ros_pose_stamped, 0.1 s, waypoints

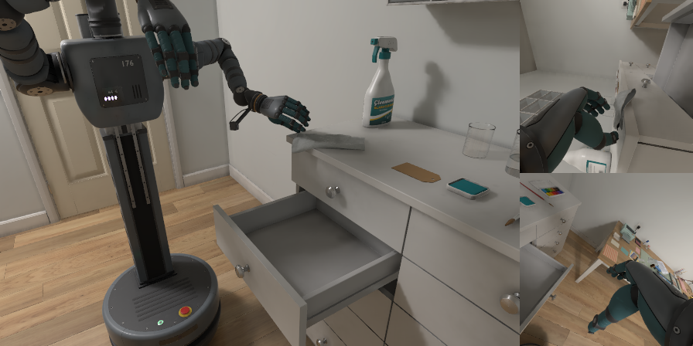R 444 65 1097, 0 0 -100, 100 0 0, 96, tips 15 -12 123, 21 106 124, 4 106 125, -13 107 122, -28 104 102. L 293 448 880, 50 66 -55, -85 29 -44, 46, tips 15 -17 125, 21 -77 125, 4 -77 125, -13 -78 122, -27 -80 109. Camera 1058 -113 1196, -79 43 -44, 50 87 -3
right_pose: {position: {x: 0.4444, y: 0.0655, z: 1.0967}, orientation: {x: -0.708, y: -0.707, z: 0.001, w: 0.000}}
right_gripper: {position: 0.0960}
right_thumb: {thumb_x: 0.0149, thumb_y: -0.0120, thumb_z: 0.1231}
right_index: {index_x: 0.0211, index_y: 0.1056, index_z: 0.1242}
right_middle: {middle_x: 0.0039, middle_y: 0.1063, middle_z: 0.1253}
right_ring: {ring_x: -0.0126, ring_y: 0.1067, ring_z: 0.1216}
right_little: {little_x: -0.0282, little_y: 0.1043, little_z: 0.1022}
left_pose: {position: {x: 0.2926, y: 0.4478, z: 0.8804}, orientation: {x: -0.591, y: 0.654, z: 0.087, w: 0.465}}
left_gripper: {position: 0.0457}
left_thumb: {thumb_x: 0.0154, thumb_y: -0.0166, thumb_z: 0.1247}
left_index: {index_x: 0.0214, index_y: -0.0775, index_z: 0.1252}
left_middle: {middle_x: 0.0037, middle_y: -0.0772, middle_z: 0.1252}
left_ring: {ring_x: -0.0127, ring_y: -0.0777, ring_z: 0.1220}
left_little: {little_x: -0.0274, little_y: -0.0797, little_z: 0.1095}

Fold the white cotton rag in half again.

right_pose: {position: {x: 0.4444, y: 0.0652, z: 1.0966}, orientation: {x: -0.708, y: -0.706, z: 0.000, w: 0.000}}
left_pose: {position: {x: 0.2896, y: 0.4454, z: 0.8851}, orientation: {x: -0.575, y: 0.660, z: 0.082, w: 0.476}}
left_gripper: {position: 0.0461}
left_thumb: {thumb_x: 0.0155, thumb_y: -0.0162, thumb_z: 0.1247}
left_index: {index_x: 0.0214, index_y: -0.0777, index_z: 0.1251}
left_middle: {middle_x: 0.0037, middle_y: -0.0774, middle_z: 0.1252}
left_ring: {ring_x: -0.0133, ring_y: -0.0778, ring_z: 0.1217}
left_little: {little_x: -0.0271, little_y: -0.0803, little_z: 0.1095}
